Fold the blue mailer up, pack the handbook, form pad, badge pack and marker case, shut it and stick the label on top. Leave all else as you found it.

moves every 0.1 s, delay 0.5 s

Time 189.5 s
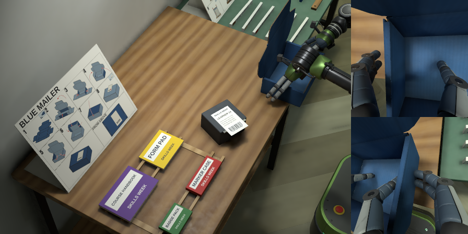C550 R628856627431573499528527592023t500477645i512517646m488517646e739796597 L601857582461592506556519581119t500569645i512433646m488433647e677795507

R499502497510510485500 Lt500486504
R499500498507507490500
R499500499505504494500
Rt500502499
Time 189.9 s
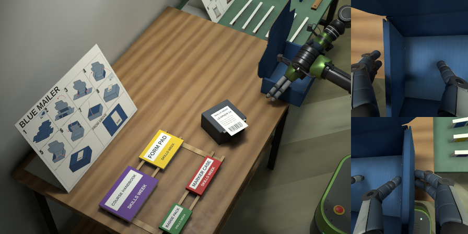C550 R629857626446583516542510590025t500475645i512518646m488518645e741796595 L601857582461592506556519581119t500569645i512433646m488433647e677795507

R500501500501501499500
Rt500503499
hold
Rt500498501i500497501m500497501
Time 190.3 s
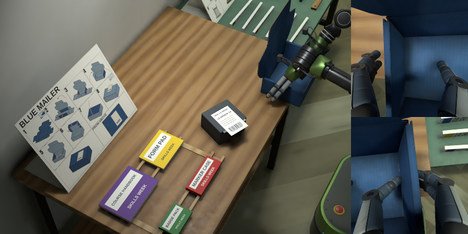C550 R629858626462588530552494585025t500475645i512518646m488518646e739796595 L601857582461592506556519581119t500569645i512433646m488433647e677795507

R499501501
R499501502i500500501 Lt500485504
Rt500502500i500500499m500500499
Rt500513496i500492497m500493497
Rt500523492i500484494m500485494
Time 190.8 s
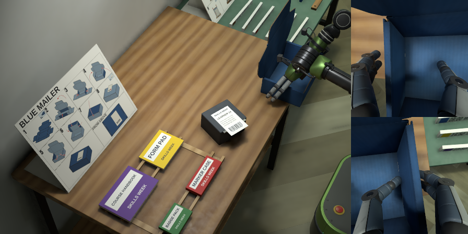C550 R629858626465588532554491584025t500475645i512518646m488518646e739796596 L601857582461592506556519581119t500569645i512433646m488433647e677795507

R499500501499500501500t500527489i500481492m500482492
R500499502495500503500t500525490
R500499502491500505500i500481492m500481492 Lt500485504
R501498502488500507500i500482493m500482493
